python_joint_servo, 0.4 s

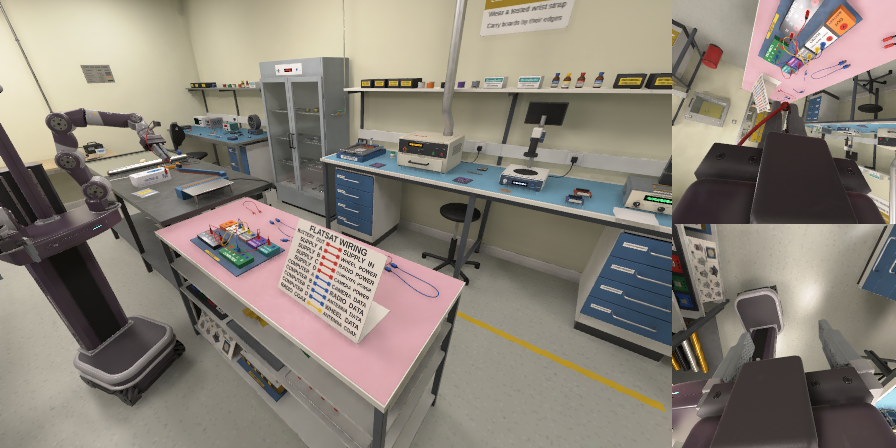R joints 19 -12 29 118 0 45 -19, 309 -273 217, 0 0 -100, 0 -100 0, 94. L joints 50 -17 15 104 -136 -59 -67, 381 360 440, 69 -10 -71, 5 99 -10, 11. Torso joints 748. Base. Camera 1640 -624 773, -32 82 -47, 94 35 -3
right.servo_j([0.328, -0.208, 0.508, 2.058, -0.001, 0.784, -0.327])
right.gripper.move(0.094)
left.servo_j([0.865, -0.297, 0.266, 1.813, -2.376, -1.031, -1.168])
left.gripper.move(0.011)
torso.move(0.748)
base.move(0.000, 0.000, 0.000)

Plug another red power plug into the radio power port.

right.servo_j([0.328, -0.208, 0.508, 2.057, 0.000, 0.785, -0.328])
left.servo_j([0.577, -0.215, 0.276, 1.756, -2.463, -0.917, -1.135])
left.gripper.move(0.000)
